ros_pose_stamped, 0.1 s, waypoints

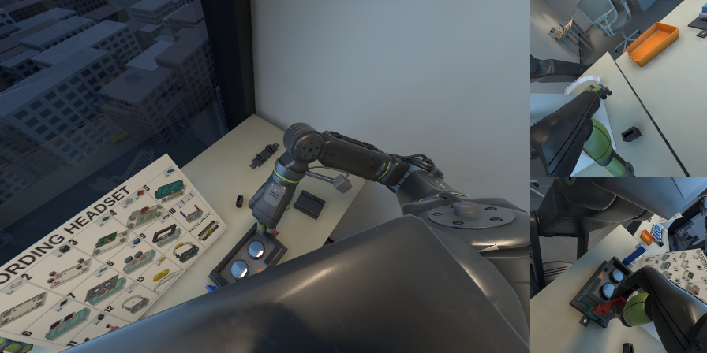R 227 -93 152, 1 2 -100, -56 83 1, 0, tips 15 38 124, 23 54 124, 6 53 124, -10 42 58, -22 41 52. L 229 542 76, 2 0 -100, 88 48 2, 96, tips 15 35 107, 21 -129 108, 4 -130 109, -12 -130 105, -30 -122 87. Base. Head -20 58. Camera 86 -21 622, 50 -18 -85, -34 -94 0
right_pose: {position: {x: 0.2271, y: -0.0928, z: 0.1515}, orientation: {x: -0.291, y: 0.957, z: 0.009, w: 0.008}}
right_gripper: {position: 0.0004}
right_thumb: {thumb_x: 0.0146, thumb_y: 0.0379, thumb_z: 0.1241}
right_index: {index_x: 0.0233, index_y: 0.0538, index_z: 0.1244}
right_middle: {middle_x: 0.0063, middle_y: 0.0528, middle_z: 0.1243}
right_ring: {ring_x: -0.0101, ring_y: 0.0421, ring_z: 0.0577}
right_little: {little_x: -0.0215, little_y: 0.0414, little_z: 0.0524}
left_pose: {position: {x: 0.2287, y: 0.5415, z: 0.0765}, orientation: {x: 0.509, y: 0.860, z: 0.005, w: 0.006}}
left_gripper: {position: 0.0960}
left_thumb: {thumb_x: 0.0151, thumb_y: 0.0354, thumb_z: 0.1072}
left_index: {index_x: 0.0212, index_y: -0.1289, index_z: 0.1077}
left_middle: {middle_x: 0.0043, middle_y: -0.1296, middle_z: 0.1086}
left_ring: {ring_x: -0.0122, ring_y: -0.1301, ring_z: 0.1050}
left_little: {little_x: -0.0299, little_y: -0.1223, little_z: 0.0868}
base: {forward: 0.0000, left: 0.0000, turn_left: 0.000}
head: {pan: -0.347, tilt: 1.010}

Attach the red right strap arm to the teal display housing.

right_pose: {position: {x: 0.2267, y: -0.0937, z: 0.1450}, orientation: {x: -0.292, y: 0.956, z: 0.008, w: 0.007}}
right_gripper: {position: 0.0000}
right_thumb: {thumb_x: 0.0166, thumb_y: 0.0634, thumb_z: 0.1133}
right_index: {index_x: 0.0213, index_y: 0.0419, index_z: 0.1191}
right_middle: {middle_x: 0.0050, middle_y: 0.0407, middle_z: 0.1177}
right_ring: {ring_x: -0.0101, ring_y: 0.0431, ring_z: 0.0567}
right_little: {little_x: -0.0215, little_y: 0.0414, little_z: 0.0514}
left_pose: {position: {x: 0.2285, y: 0.5415, z: 0.0765}, orientation: {x: 0.509, y: 0.860, z: 0.005, w: 0.006}}
left_thumb: {thumb_x: 0.0150, thumb_y: 0.0359, thumb_z: 0.1064}
left_index: {index_x: 0.0212, index_y: -0.1289, index_z: 0.1078}
left_middle: {middle_x: 0.0040, middle_y: -0.1295, middle_z: 0.1090}
left_ring: {ring_x: -0.0122, ring_y: -0.1295, ring_z: 0.1056}
left_little: {little_x: -0.0306, little_y: -0.1241, little_z: 0.0846}
base: {forward: -0.0005, left: -0.0002, turn_left: 0.000}
head: {pan: -0.336, tilt: 0.998}
